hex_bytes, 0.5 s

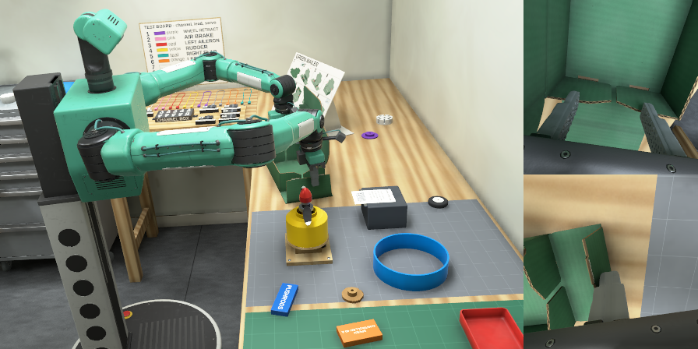R 111 742 1432, 6 100 7, 20 6 -98, 0. L 35 728 1736, 1 100 1, -98 1 -21, 71. Base. Camera 809, -3 44 90, 100 7 0

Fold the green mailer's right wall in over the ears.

81784C99E8238FD80EFFF8048017FE800800800584800800800
